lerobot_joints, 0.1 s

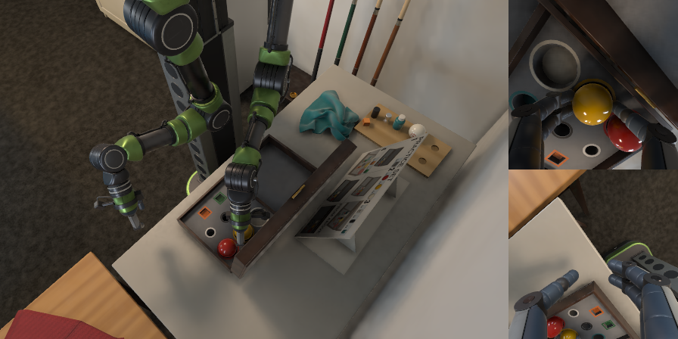R joints 95 -17 129 36 -92 123, 122 -513 132, 0 0 -100, -87 50 0, 42, tips 0 -30 145, 12 29 146, -12 29 146. L joints -63 25 64 -9 -51 -166, 367 -318 48, 0 0 -100, 61 -79 0, 50, tips 0 34 145, 12 -34 146, -12 -33 146. Torso joints 690. Base. Camera 683 -572 1120, -35 36 -86, 74 67 -3
{"right_j1.pos": 94.7, "right_j2.pos": -17.5, "right_j3.pos": 129.4, "right_j4.pos": 35.7, "right_j5.pos": -91.6, "right_j6.pos": 122.7, "right_grip.pos": 33, "right_thumb_x.pos": 0.0, "right_thumb_y.pos": -29.8, "right_thumb_z.pos": 145.4, "right_index_x.pos": 11.5, "right_index_y.pos": 29.1, "right_index_z.pos": 146.5, "right_middle_x.pos": -11.5, "right_middle_y.pos": 29.1, "right_middle_z.pos": 146.5, "left_j1.pos": -63.3, "left_j2.pos": 25.5, "left_j3.pos": 64.5, "left_j4.pos": -9.4, "left_j5.pos": -50.5, "left_j6.pos": -165.5, "left_grip.pos": 40, "left_thumb_x.pos": 0.0, "left_thumb_y.pos": 33.6, "left_thumb_z.pos": 144.9, "left_index_x.pos": 11.5, "left_index_y.pos": -33.8, "left_index_z.pos": 146.3, "left_middle_x.pos": -11.5, "left_middle_y.pos": -33.1, "left_middle_z.pos": 146.3, "t1.pos": 690.5, "forward.pos": 0.0, "left.pos": 0.0, "turn_left.pos": 0.0}

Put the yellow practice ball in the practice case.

{"right_j1.pos": 94.7, "right_j2.pos": -17.5, "right_j3.pos": 129.4, "right_j4.pos": 35.7, "right_j5.pos": -91.6, "right_j6.pos": 122.7, "right_grip.pos": 33, "right_thumb_x.pos": 0.0, "right_thumb_y.pos": -30.3, "right_thumb_z.pos": 145.0, "right_index_x.pos": 11.5, "right_index_y.pos": 29.4, "right_index_z.pos": 146.5, "right_middle_x.pos": -11.5, "right_middle_y.pos": 29.4, "right_middle_z.pos": 146.5, "left_j1.pos": -63.3, "left_j2.pos": 25.5, "left_j3.pos": 64.1, "left_j4.pos": -9.5, "left_j5.pos": -50.0, "left_j6.pos": -165.4, "left_grip.pos": 28, "left_thumb_x.pos": 0.0, "left_thumb_y.pos": 21.0, "left_thumb_z.pos": 142.6, "left_index_x.pos": 11.5, "left_index_y.pos": -23.2, "left_index_z.pos": 144.4, "left_middle_x.pos": -11.5, "left_middle_y.pos": -23.6, "left_middle_z.pos": 145.0, "t1.pos": 690.6, "forward.pos": -0.1, "left.pos": 0.0, "turn_left.pos": 0.0}
